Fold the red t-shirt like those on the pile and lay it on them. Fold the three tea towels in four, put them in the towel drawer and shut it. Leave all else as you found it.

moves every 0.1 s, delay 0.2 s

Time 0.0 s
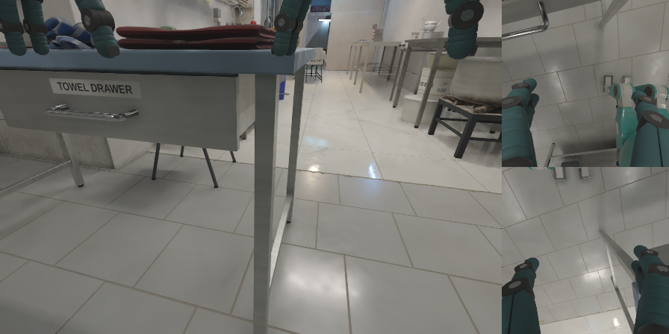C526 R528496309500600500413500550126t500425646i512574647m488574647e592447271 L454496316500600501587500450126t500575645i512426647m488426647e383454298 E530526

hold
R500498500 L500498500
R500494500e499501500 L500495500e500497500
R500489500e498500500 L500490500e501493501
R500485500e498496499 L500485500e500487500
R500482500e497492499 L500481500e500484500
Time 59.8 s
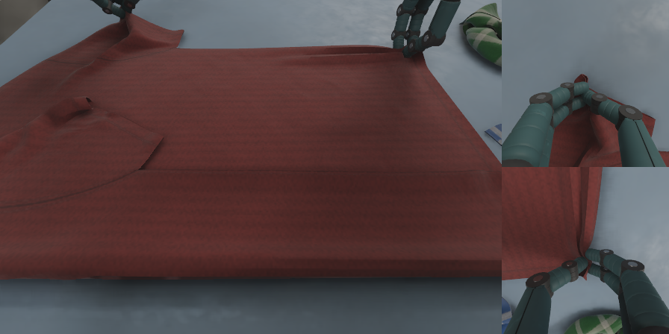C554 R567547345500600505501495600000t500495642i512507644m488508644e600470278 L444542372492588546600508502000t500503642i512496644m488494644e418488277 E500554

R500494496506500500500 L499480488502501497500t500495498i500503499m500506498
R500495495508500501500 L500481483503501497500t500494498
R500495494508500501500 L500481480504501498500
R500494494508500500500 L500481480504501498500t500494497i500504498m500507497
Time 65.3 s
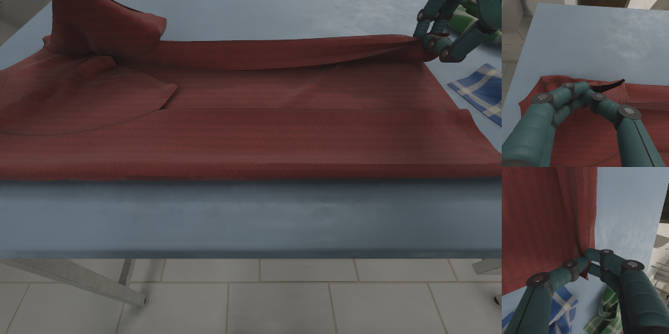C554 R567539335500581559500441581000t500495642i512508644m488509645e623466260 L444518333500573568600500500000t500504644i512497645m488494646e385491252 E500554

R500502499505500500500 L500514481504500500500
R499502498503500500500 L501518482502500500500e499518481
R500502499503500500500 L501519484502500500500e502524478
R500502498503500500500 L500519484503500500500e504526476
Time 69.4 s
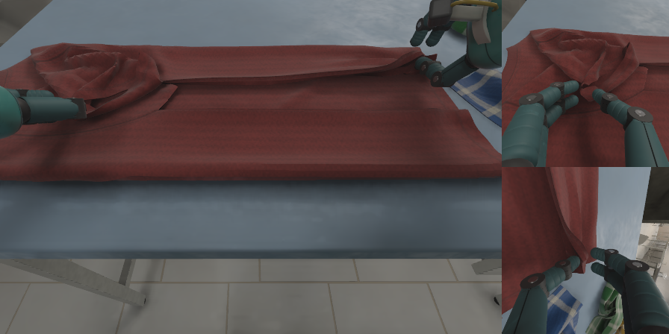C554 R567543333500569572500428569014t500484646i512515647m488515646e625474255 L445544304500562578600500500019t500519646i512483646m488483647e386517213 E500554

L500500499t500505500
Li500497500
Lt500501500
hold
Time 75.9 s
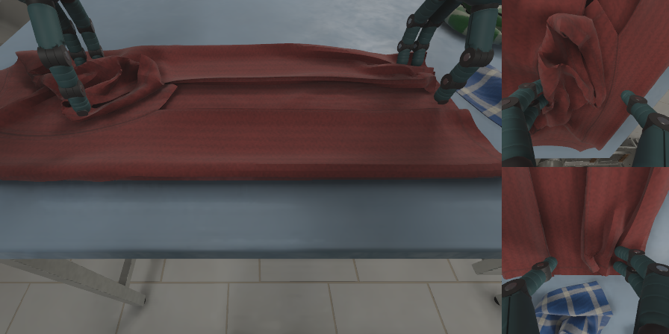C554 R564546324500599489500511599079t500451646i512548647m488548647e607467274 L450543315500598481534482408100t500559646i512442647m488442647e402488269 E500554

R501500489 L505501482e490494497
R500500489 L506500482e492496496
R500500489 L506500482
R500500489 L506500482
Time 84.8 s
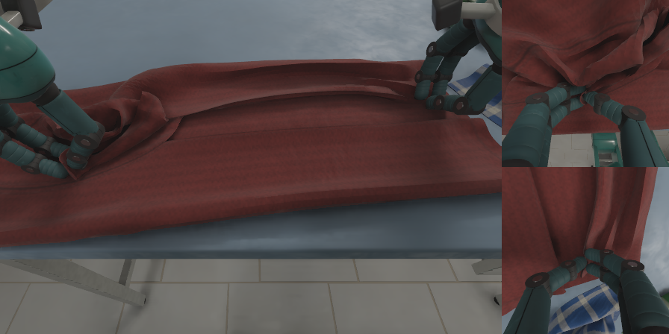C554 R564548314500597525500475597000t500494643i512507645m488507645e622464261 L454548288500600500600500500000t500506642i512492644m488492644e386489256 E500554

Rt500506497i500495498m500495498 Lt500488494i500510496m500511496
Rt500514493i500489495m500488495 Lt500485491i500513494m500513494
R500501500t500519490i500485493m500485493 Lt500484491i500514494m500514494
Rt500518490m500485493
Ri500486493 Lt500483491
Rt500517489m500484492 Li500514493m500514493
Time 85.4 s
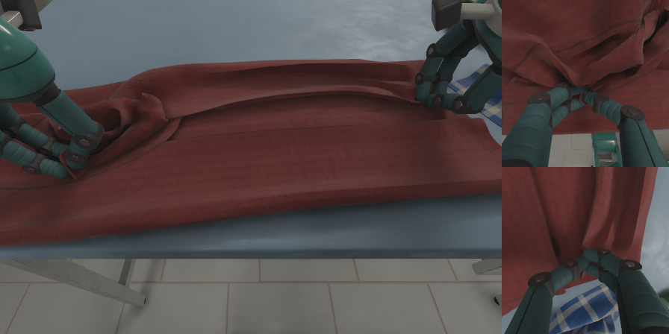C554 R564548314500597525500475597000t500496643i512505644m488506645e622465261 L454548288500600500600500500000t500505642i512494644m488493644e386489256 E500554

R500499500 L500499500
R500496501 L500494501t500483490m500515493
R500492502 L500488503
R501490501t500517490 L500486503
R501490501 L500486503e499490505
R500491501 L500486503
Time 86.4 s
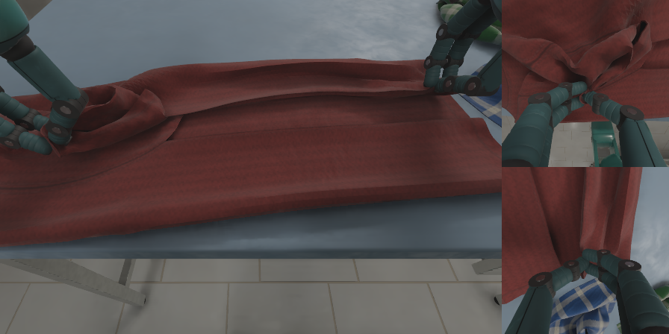C554 R564542314500597525500475597000t500496642i512504644m488506645e623461261 L454539289500600500600500500000t500505642i512494644m488493645e386484258 E500554

hold
L500500500
hold
hold
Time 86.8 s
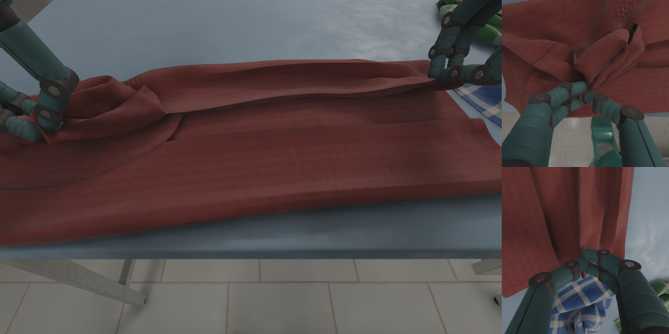C554 R564540315500597525500475597000t500496642i512504644m488506645e623459261 L454535290500600500600500500000t500505642i512494644m488493645e386482259 E500554

hold
R500496504499500500500 L499491506501500500500
R501492507 L498482513503500500500
R501490509499500500500 L498479516503500500500
R501492508 L498480515502500500500
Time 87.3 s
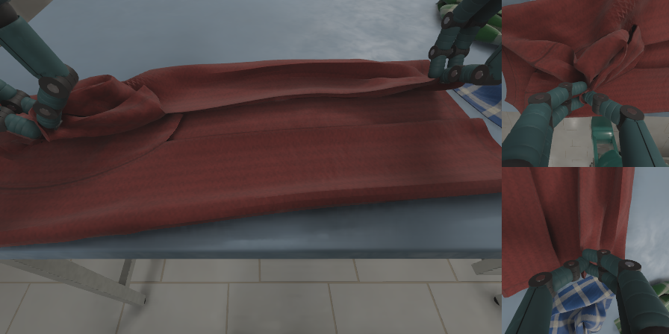C554 R564539315500597525500475597000t500496642i512504644m488506645e622459261 L454534291500600500600500500000t500505642i512494644m488493645e386481259 E500554

R500491509499500500500 L498479515503500500500
R500491509498500500500 L498479515503500500500
R501491508 L498479515503500500500
R501492508499500500500 L498480515502500501500
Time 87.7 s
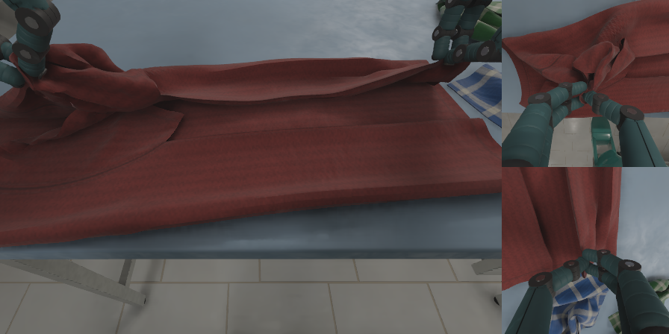C554 R564535319500597523500477597000t500496642i512504644m488506645e621457262 L453524298500600505600500500000t500505642i512494644m488493645e387476262 E500554

R501491509499500500500 L499480515502500501500
R501492509499500500500 L499480516503500500500
R501494511498500499500 L498482518503500500500
R501497512 L497485522503500500500
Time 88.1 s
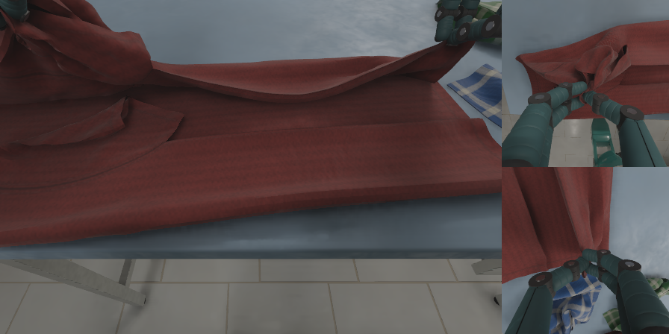C554 R564531323499598521500479598000t500496642i512504644m488506645e620456264 L452515305500600509600500500000t500505642i512494644m488493645e388472264 E500554

R501498514498500500500 L497487524504500500500
R501498514498500500500 L497487524504500500500
R501498513498500500500 L497487524503500500500
R501499513498500500500 L497487524503500500500
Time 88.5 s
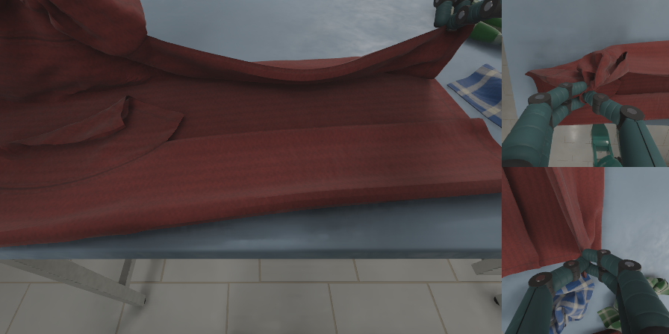C554 R565529329500598518500482598000t500496642i512504644m488506645e616456267 L451507315500599514600500500000t500505642i512494644m488493645e391467268 E500554

R501499514498500500500 L498487524504500500500
R501498513498500500500 L498487525504500500500
R501498513498500499500 L497487525504500500500
R501498514498500499500 L497487524504500500500i500514493
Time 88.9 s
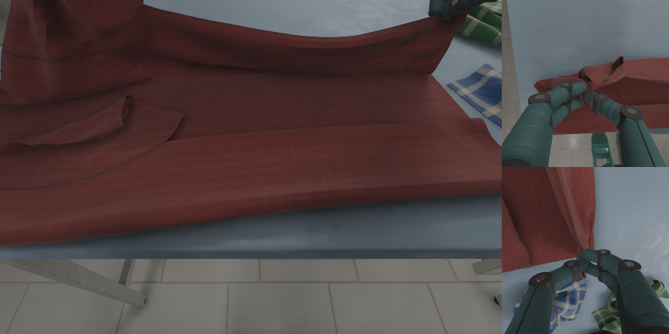C554 R565528335500599514500486599000t500497642i512504644m488506645e612457271 L450502326500598519600500500000t500505642i512494644m488493645e394464271 E500554

R501498514498500500500 L497487523504500500500
R501498512498500500500 L497488522503500500500
R500499507 L499493514502500500500
L500498505
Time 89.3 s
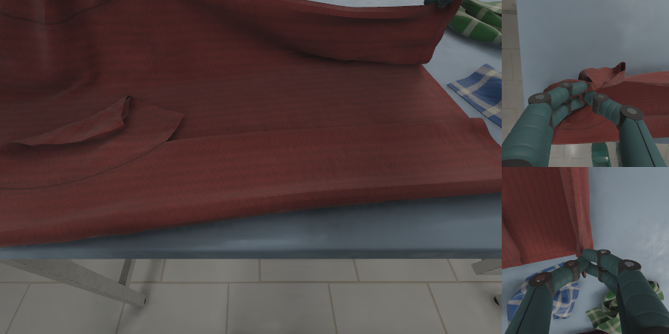C554 R566527340500599511500489599000t500497642i512504644m488506645e609457273 L448496335500597523600500500000t500505642i512494644m488493645e397462273 E500554

R500500500
hold
hold
hold
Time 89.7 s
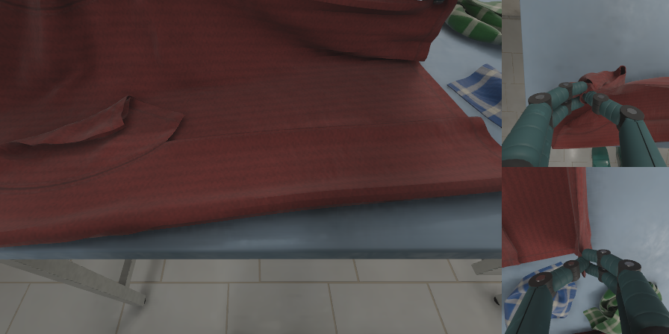C554 R566527342500599510500490599000t500497642i512504644m488506645e607458275 L448495339500597525600500500000t500505642i512494644m488493645e398461274 E500554

hold
hold
hold
hold
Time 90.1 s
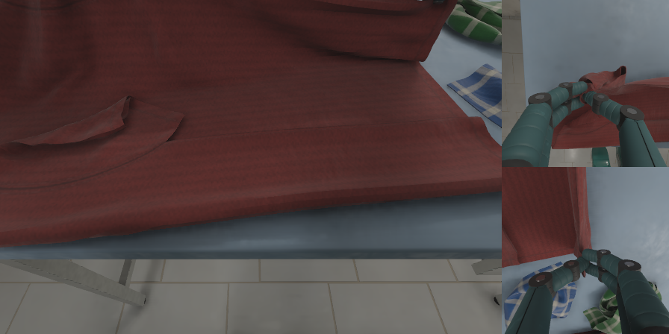C554 R566527342500599511500489599000t500497642i512504644m488506645e607458275 L448495339500597525600500500000t500505642i512494644m488493645e398461274 E500554

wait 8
E500495
E500479
E500462
E500459
hold
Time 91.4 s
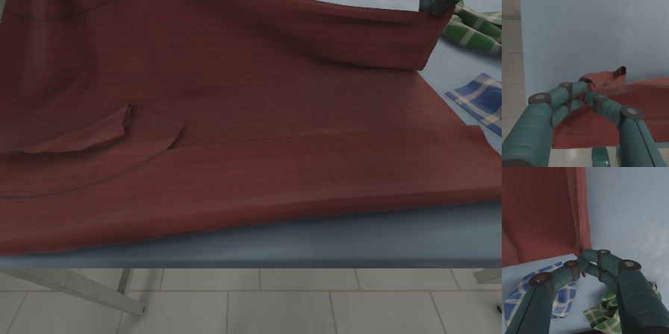C551 R566528341500599511500489599000t500497642i512504644m488506645e607459274 L448496338500597525600500500000t500505642i512494644m488493645e398462273 E500552

hold
hold
hold
hold
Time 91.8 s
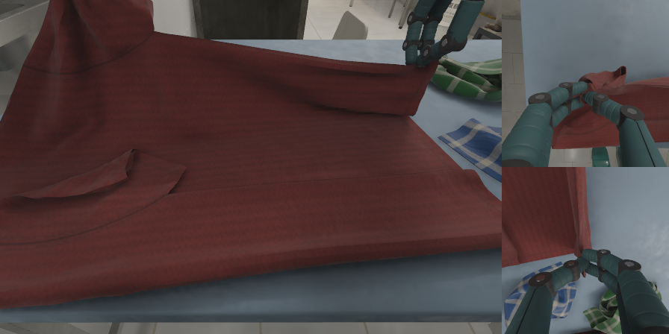C545 R566531339500599511500489599000t500497642i512504644m488506645e607462272 L448498336500597525600500500000t500505642i512494644m488493645e398465271 E500545

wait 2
R498502501501499500500 L498505496501505502500e493499496
R497503503502498500500 L495511491502511503500
R496504504502498500500e498499502 L494514489502513503500
R496503504502498500500 L494513490502512503500
R496504503502498500500 L494513491502512504500
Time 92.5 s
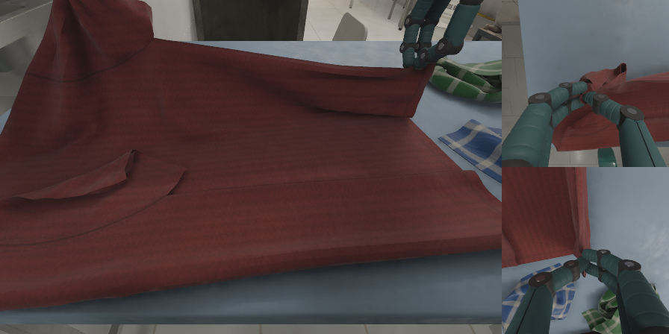C544 R565532339500599512498488599000t500497642i512504644m488506645e607462272 L447501334500596526600503492000t500505642i512494644m488493645e395465270 E500545

R497504502502498500500 L495513490502512504500
R498503498502498500500 L497510484501511503500
R499502494503499500500 L500508478501511503500
R500502492503499500500 L501507476501510503500
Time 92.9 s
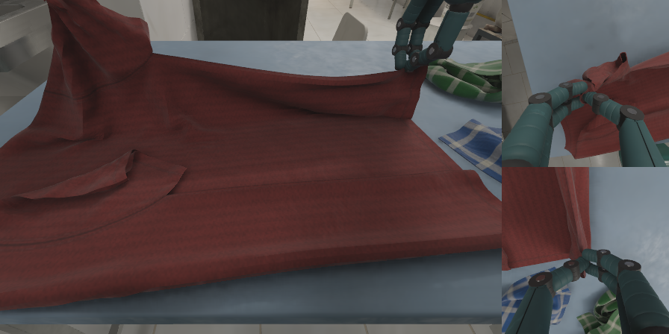C544 R563533341500599515495485599000t500497642i512504644m488506645e607462272 L445507329499595530595509472000t500505642i512495644m488493645e389468264 E500545

R500502491503498500500 L501506476501510503500
R500502492 L501506477501510503500
R500502492502499500500 L501507477501510503500
R500503492503499499500 L501507476501510503500
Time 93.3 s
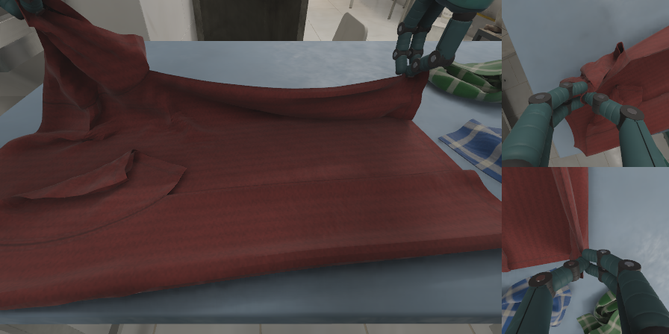C544 R563534338500598519493481598000t500497642i512504644m488506645e610462270 L445510320500595532590514459000t500505642i512495644m488493645e385469260 E500545

R500503491503499499500 L501506476501509503500
R500502492503499500500 L501506476501509503500
R501502492502499500500 L501508477500510503500
R500504492502499500500 L501511480500508503500e493498491
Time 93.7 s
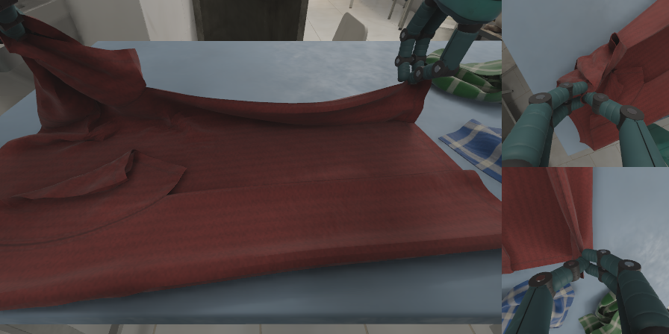C544 R563535334500597523491477597000t500497642i512504644m488506645e613462268 L445513310500594534582519446000t500505642i512495644m488493645e380469255 E500545

R500506492503499500500 L500513484501506502500
R500506492503500500500 L500514485501505502500
R500507492502500500500 L501515485501505502500
R500506493502500500500 L500515485501504502500
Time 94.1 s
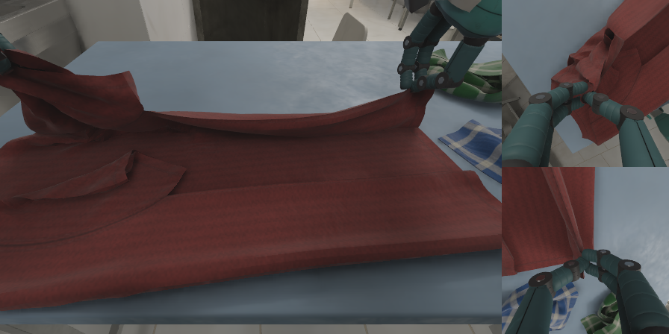C544 R563537331500596527490473596000t500496642i512504644m488506645e615462265 L446517301500594535574524437000t500505642i512495644m488493645e377469251 E500545

R500506492503500500500 L500515485501504502500
R500506492503500501500 L500514485501505502500
R500506492502500501500 L501514485501505501500
R500506493502500500500 L501515485501505501500
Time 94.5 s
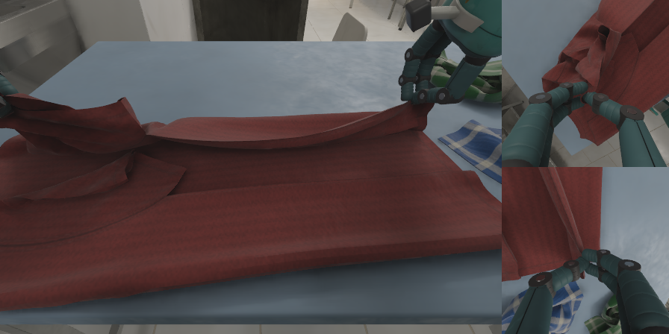C544 R563540328500595531490469595000t500496642i512504644m488506645e618463263 L446524294499593537569527433000t500505642i512495644m488493645e376472248 E500545

R500506493503500500500 L500515486502505502500
R500507493 L500516488501504502500
R501508494502500500500 L501517489500503501500
R501507495e502500499 L502518490500503501500e501530489
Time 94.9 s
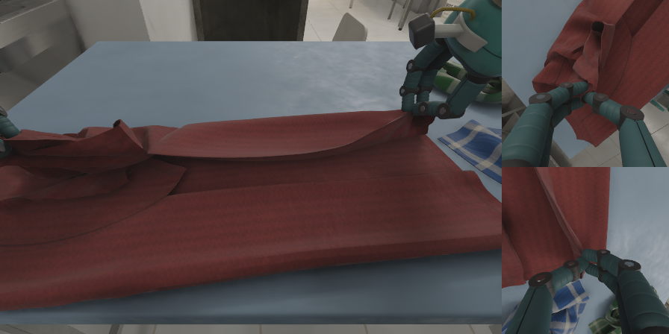C544 R563543325500594534490466593000t500496642i512504644m488506645e620465261 L446531288500592539563530428000t500505642i512495644m488493645e374475245 E500545

R500507495502500500500 L502518490500503501500e504549481
R499507495 L500518490500503501500e506549477
R500507495502500500500 L500518490500503502500e506537478
R501507495 L501518490500503502500e504524483
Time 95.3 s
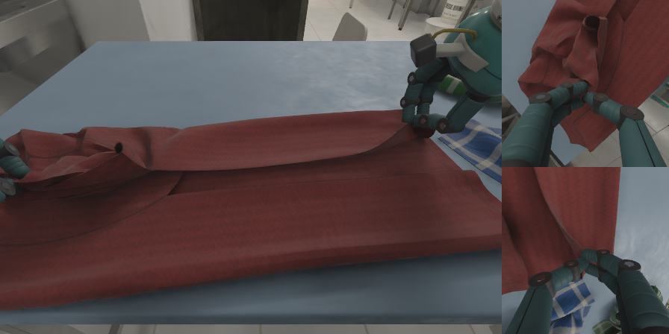C544 R563546322500593537490463592000t500496642i512504644m488506645e621466260 L447538283500592539558531425000t500505642i512495644m488493645e375488240 E500545

R500507495501500500500 L501517491501503501500
R499506496 L500512494
hold
hold
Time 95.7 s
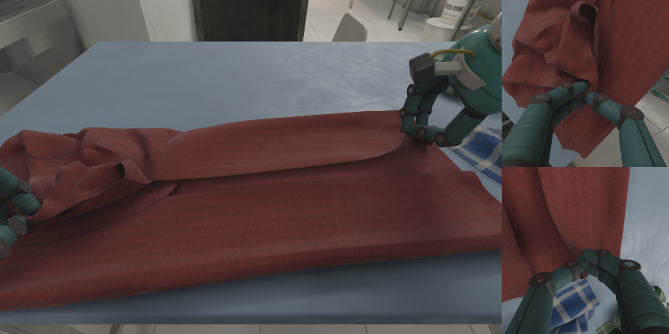C544 R564549320500592539490461592000t500496642i512504644m488506645e621468259 L447547279500592539554533423000t500505642i512495644m488493645e376500232 E500545

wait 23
Rt500515492i500489495m500487494 Lt500485492i500511495m500513494
R501499500t500504498i500498499m500496498 Lt500496498i500502499m500504498
Rt500492502i500508502m500505501 Lt500509502i500491502m500493501
R500498500t500490503i500509503m500507502 Lt500511503i500490502m500492502
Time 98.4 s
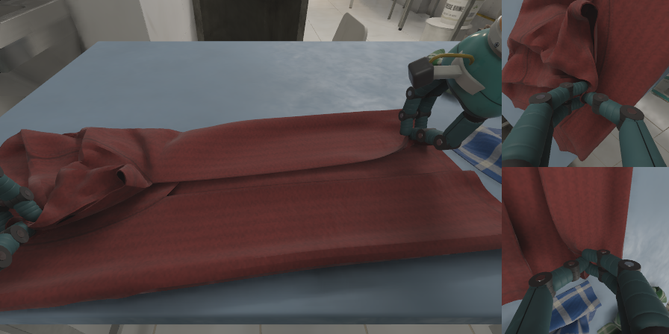C544 R563549320500592539490461592000t500496643i512504644m488506645e621468259 L447547279500592539554533423000t500505642i512495644m488493645e376500231 E500545

Rt500484503i500514502m500512502 Lt500519503i500483502m500485502
R500498500t500492501i500506501m500507501 Lt500508502i500493501m500494501
Rt500492500i500508500m500508500 Lt500511500i500489500m500489500
R500498500t500497500i500503500m500503500 L500499500499500500500t500503500i500496500m500496500
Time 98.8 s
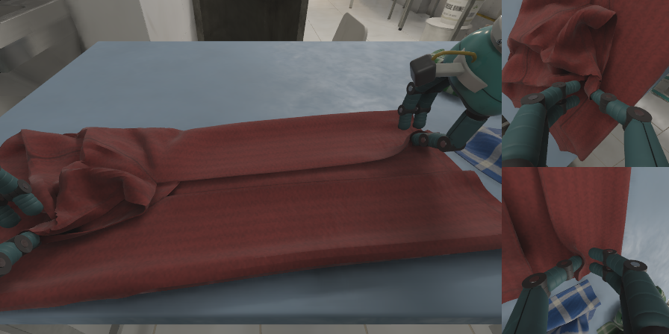C544 R564549320500592539490461592014t500484646i512515647m488515647e622467259 L447547279500592539554533423020t500519645i512482646m488482647e376500231 E500545

R500497496499500500500t500495500i500506500m500505500 L500495500496500501500t500507500i500493500m500493500
R500495493497500500500m500504500 L499489499493500501500t500504500
R500495492496500500500t500496500i500504500m500505500 L499487499492500500500t500505500i500495500m500495500
R500495491495500500500t500496500i500504500 L499487499491500500500i500496500m500496500
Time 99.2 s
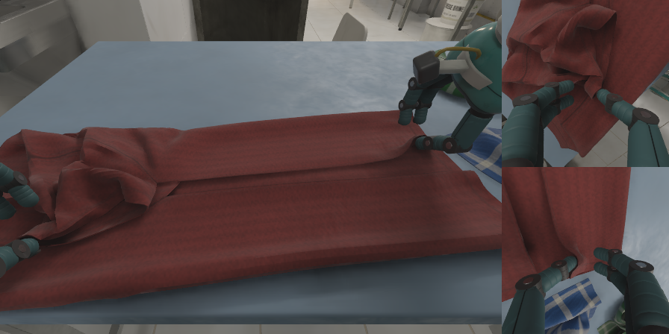C544 R564548318500593538490462592025t500478645i512520647m488520647e622467259 L447546279500593536554530421033t500526646i512475646m488476647e377499233 E500545

R500495491495500500500m500503500 L499487499491500500500t500503500i500496500m500496500
R500493492495500500500t500496500i500504500m500504500 L499486501491500500500t500504500i500496500m500496500
R497487494493500499500t500496500i500504500m500505500 L496482507492501500500
R494479496492500499500i500504500 L494478513493503500500t500504500i500496500m500496500
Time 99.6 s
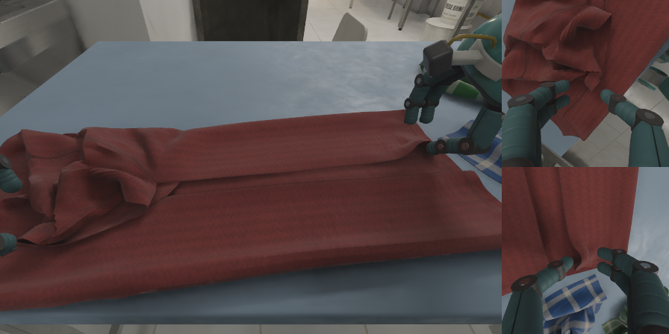C544 R564545314500595531490469595033t500474645i512525647m488524647e622465258 L446540278500597523554519418043t500530646i512471647m488471647e377495238 E500545

R493476496491500500500t500495500i500505500m500505500 L492478516493503500500t500503500
R493476495490500500500 L492478517494503501500t500504500i500496500m500496500e500478514
R493477495490500500500t500494500i500506500m500506500 L492478516494503501500e499473515
R492476496490500500500t500497500i500504500m500503500 L492477516493503500500t500504500i500496500m500496500e499470514
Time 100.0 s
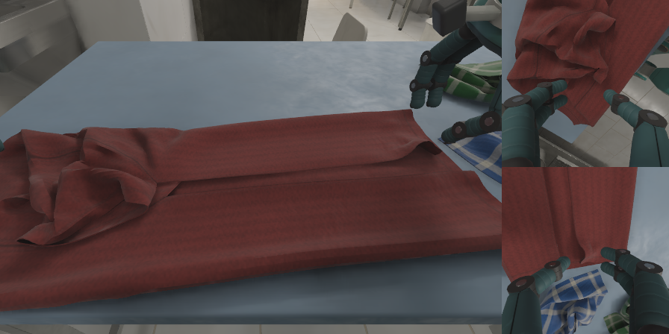C544 R561536312500598519490481598044t500469646i512530647m488530647e621460260 L444531283500599512551510414051t500535645i512467647m488467647e378489243 E500545

R493477496489500500500t500494500i500506500m500506500 L492478516493504500500e501476513
R493477497491500500500i500505500 L492478516495503501500e503479511
R496487497494500499500 L496488509497502500500e502487506
L499496503499501500500m500499500
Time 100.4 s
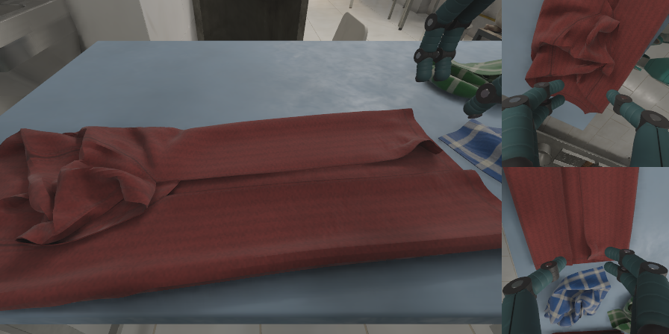C544 R558525310500600504490496599055t500464646i512535647m488535647e618455263 L440520290500600502546502411058t500538645i512463647m488463647e378477249 E500545

R500501499
R500500500
hold
hold
B500499500
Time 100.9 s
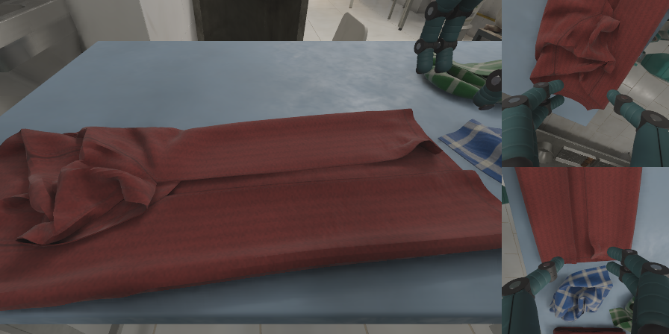C544 R557523309500600500490500599059t500461645i512538647m488537647e616454265 L439518291500600500545500411059t500539645i512463646m488462647e378474251 E500545

B500495500
B499490500
B499485500
B498481500
B498477500
